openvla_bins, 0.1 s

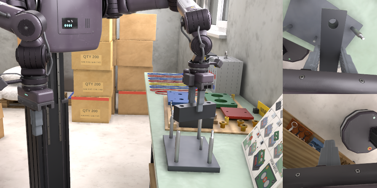R -286 101 830, -3 97 25, -73 -20 66, 0. L 183 42 1026, -3 97 26, 43 25 -87, 36. Base. Camera 491, 3 -97 -26

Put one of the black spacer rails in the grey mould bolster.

128 128 128 128 128 128 1 127 130 121 128 140 131 59 128 128 128
